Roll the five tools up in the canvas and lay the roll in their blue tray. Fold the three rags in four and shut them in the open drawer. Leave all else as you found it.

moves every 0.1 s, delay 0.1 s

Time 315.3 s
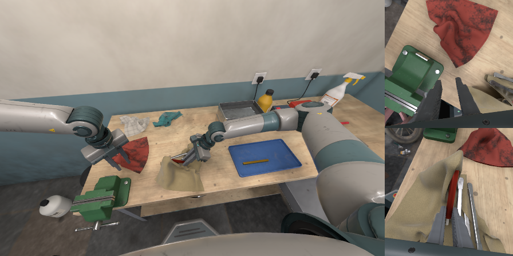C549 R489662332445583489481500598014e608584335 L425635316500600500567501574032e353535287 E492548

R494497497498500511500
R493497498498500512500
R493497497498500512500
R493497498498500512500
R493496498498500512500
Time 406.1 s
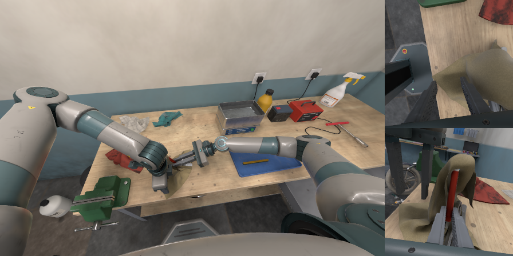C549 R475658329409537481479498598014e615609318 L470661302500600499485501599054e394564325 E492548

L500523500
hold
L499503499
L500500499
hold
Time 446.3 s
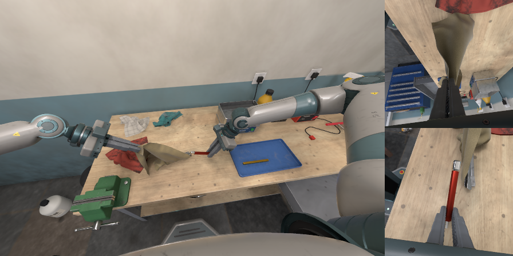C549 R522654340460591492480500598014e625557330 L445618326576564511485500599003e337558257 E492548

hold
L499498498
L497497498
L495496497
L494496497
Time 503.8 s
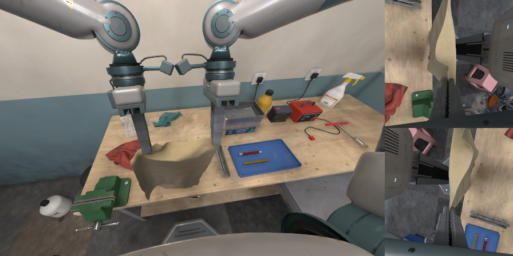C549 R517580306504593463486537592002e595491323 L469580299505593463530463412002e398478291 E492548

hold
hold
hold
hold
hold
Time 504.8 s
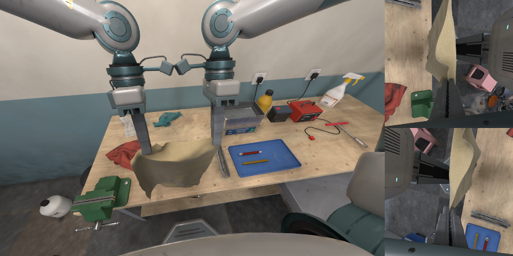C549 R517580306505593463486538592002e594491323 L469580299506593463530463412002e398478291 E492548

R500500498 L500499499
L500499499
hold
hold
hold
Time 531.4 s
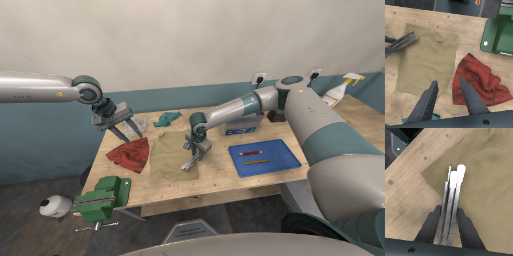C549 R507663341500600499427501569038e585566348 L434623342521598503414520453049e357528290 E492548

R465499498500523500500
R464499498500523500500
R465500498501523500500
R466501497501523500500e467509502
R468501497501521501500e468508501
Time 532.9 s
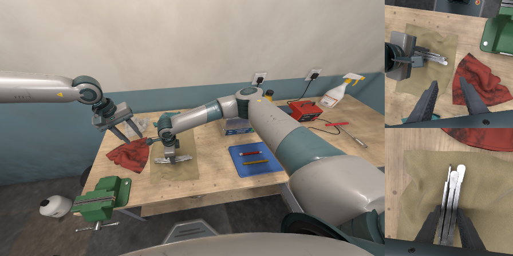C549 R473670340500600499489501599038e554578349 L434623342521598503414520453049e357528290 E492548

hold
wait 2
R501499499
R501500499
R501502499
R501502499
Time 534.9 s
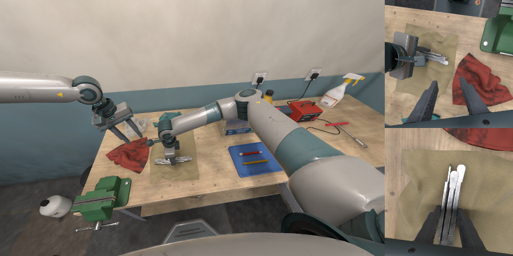C549 R473672340500600499489501599038e554579349 L434623342521598503414520453049e357528290 E492548

hold
hold
hold
hold
hold
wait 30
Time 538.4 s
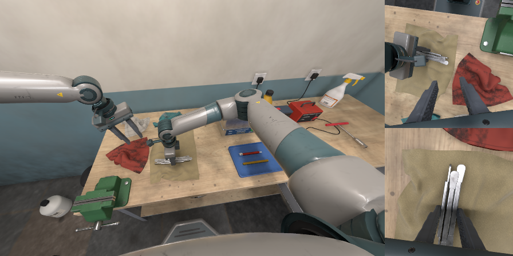C549 R473672340500600499489501599037e554579349 L434623342521598503414520453049e357528290 E492548

hold
hold
hold
hold
hold
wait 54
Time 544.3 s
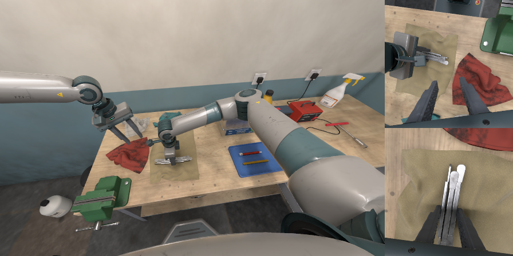C549 R473672340500600499489501599037e554579349 L434623342521598503414520453049e357528290 E492548

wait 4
R501499499500500500509
hold
R501499499500500500510
hold
R501498499
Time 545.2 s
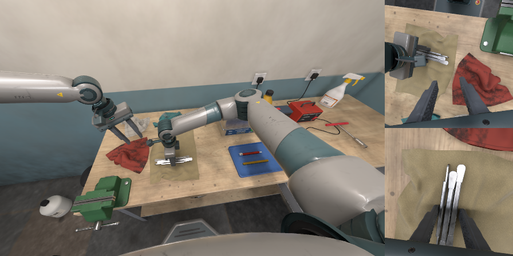C549 R473672340500600499489501599048e554579349 L434623342521598503414520453049e357528290 E492548

R501495499
R501490499500500500505
R501484499
R501480499
R501478499
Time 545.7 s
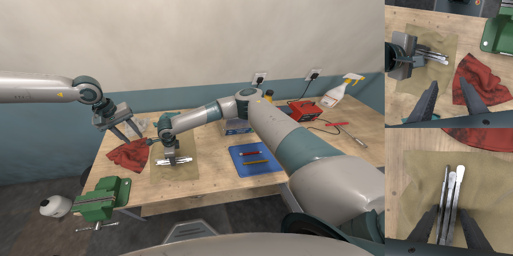C549 R473669340500600499489501599053e554578349 L434623342521598503414520453049e357528290 E492548

R502478499500500500505
R504480500
R509482500500500500504
R518484500
R529485501500500500504
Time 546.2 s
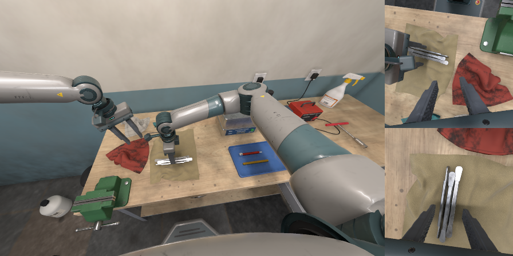C549 R474661340500600499489501599062e556573350 L434623342521598503414520453049e357528290 E492548

R540485502e538486501
R550486502500500500504
R557487502
R563487502500499500503
R567488503
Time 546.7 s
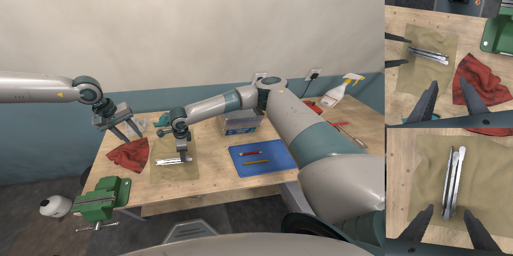C549 R490655341500600500489500599070e572567350 L434623342521598503414520453049e357528290 E492548

R569489503500499500504
R570491503e566486480
R568493502500500499504e564488477
R565495502e559488475
R561497501499499499500
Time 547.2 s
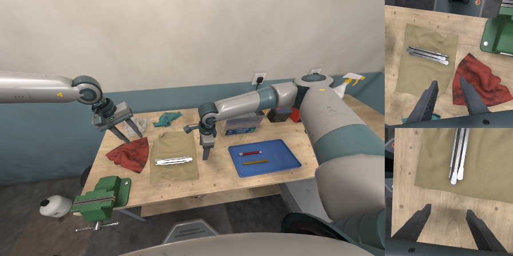C549 R517651343499600500488500599081e600562343 L434623342521598503414520453049e357528290 E492548

R560499501
R560502500499499500503
R562504500
R564506500
R565507499
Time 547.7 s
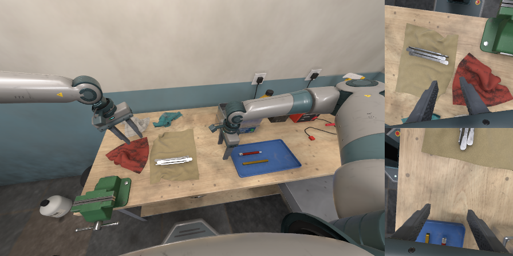C549 R543651343499600499487501599084e624560330 L434623342521598503414520453049e357528290 E492548

R564507499501499499503e544497457
R562508499
R558507499
R553507499
R547506499500500500503
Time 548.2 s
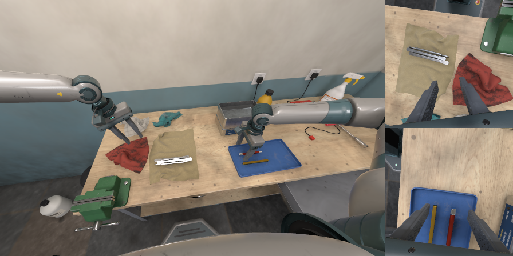C549 R569654344499600500486500599087e643559311 L434622342521598503414520453049e356528290 E492548

R539506499
R529504499
R516502499
R507500499
hold
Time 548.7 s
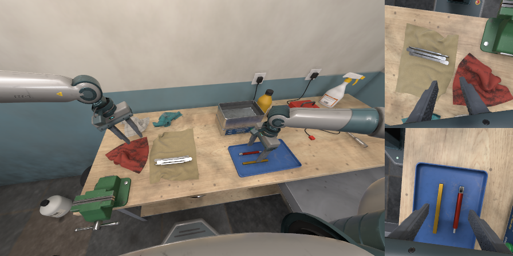C549 R584657344499600500486500599090e651560299 L434622342521598503414520453049e356528290 E492548

hold
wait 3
R499498499
R498498499
hold
R499499499
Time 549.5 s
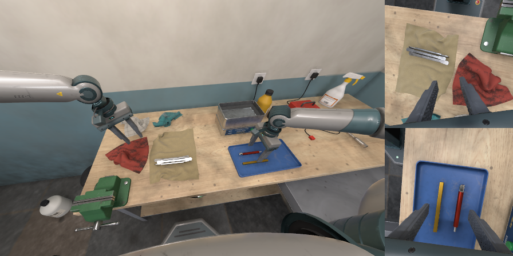C549 R585656343499600500486500599090e651560298 L434623342521598503414520453049e357528290 E492548

hold
hold
R502507500
R504515500500500500497
R505524500
R505528500500500500494e494508508
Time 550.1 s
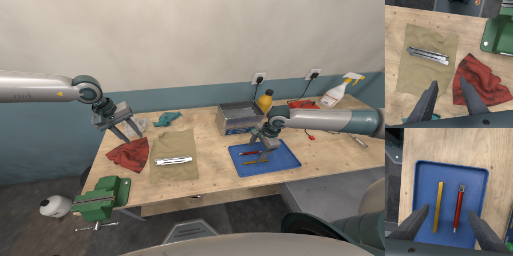C549 R585658344499600500486500599090e651560299 L434622342521598503414520453049e357528290 E492548

R503529500e494507509
R502527499
R500519499
hold
hold
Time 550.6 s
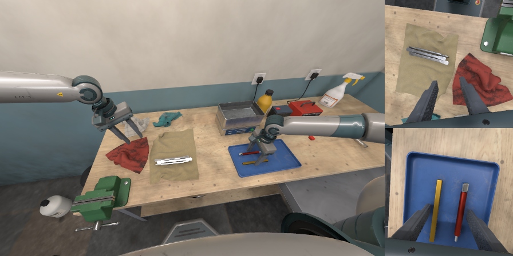C549 R586670344499600499486501599082e649564301 L434623342521598503414520453049e357528290 E492548

hold
hold
R500499499500500500494
hold
hold
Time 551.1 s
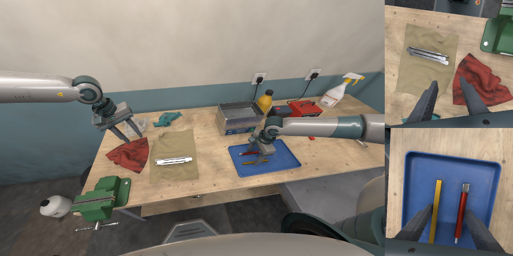C549 R586671344499600500486500599076e649564301 L434623342521598503414520453049e357528290 E492548

hold
R499498499500500500493
hold
hold
hold
R500499499500500500494
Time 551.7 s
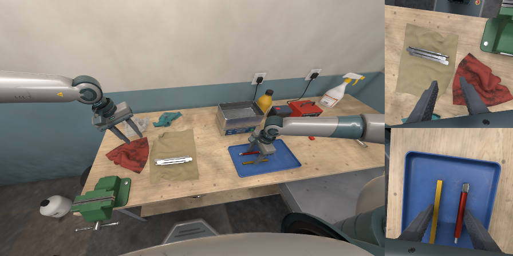C549 R586671344499600499486500599069e649564301 L434623342521598503414520453049e357528290 E492548

hold
R500499499500500500494
hold
R500499498500500500493
hold
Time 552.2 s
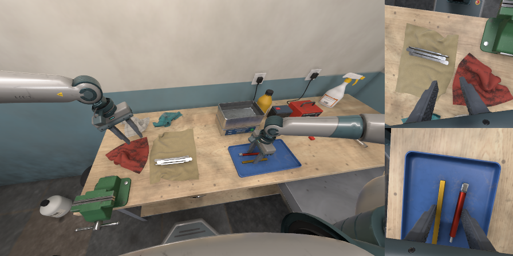C549 R586671344499600499486501599057e649564301 L434623342521598503414520453049e357528290 E492548

R500499499500500500494
R499499499
R499499499501500499494
hold
hold
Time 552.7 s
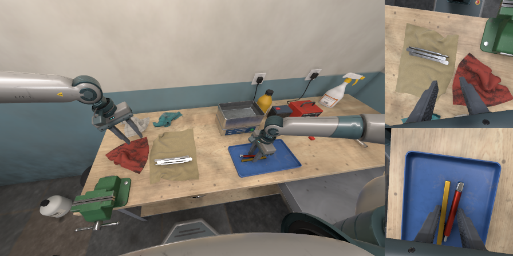C549 R586671344499600499486501599038e649564301 L434623342521598503414520453049e357528290 E492548

R500499499500500500500
hold
R500499499500500500494
hold
hold
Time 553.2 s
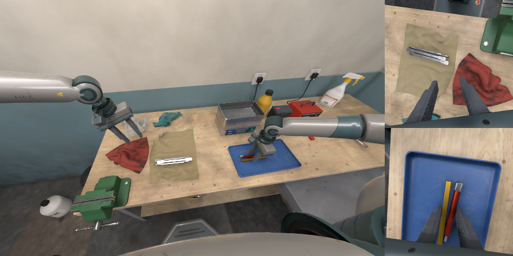C549 R586671344500600500486500599032e649564301 L434623342521598503414520453049e357528290 E492548

hold
R499499499500500500497
hold
R500499499500500500497
R500499499
R500499499500500500497
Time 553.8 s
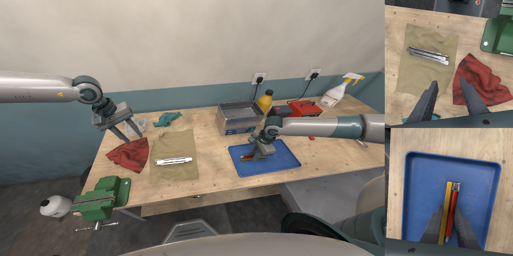C549 R586671344500600500486500599027e649564302 L434623342521598503414520453049e357528290 E492548

hold
R500499499500500500497
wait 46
R499495499
R499489499
R499483499
R499480499
R499481499
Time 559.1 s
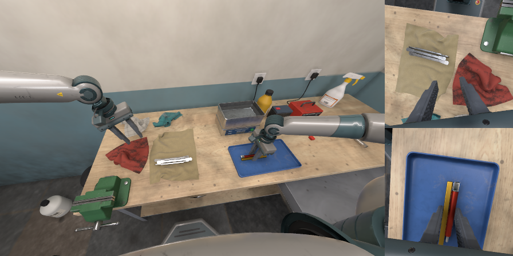C549 R586669344500600500486500599027e649563301 L434623342521598503414520453049e356528290 E492548

R500484499
R500489499
hold
hold
hold
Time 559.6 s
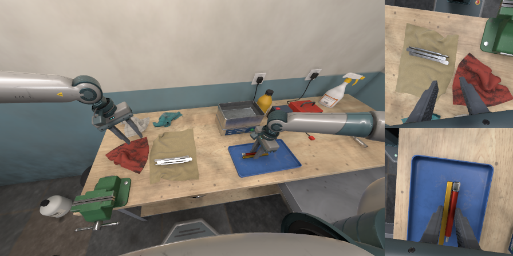C549 R586663344500600500486500599027e651562299 L434623342521598503414520453049e356528290 E492548

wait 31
R484493498
R469488498
R451482497e477496535
R442481497
R438484496
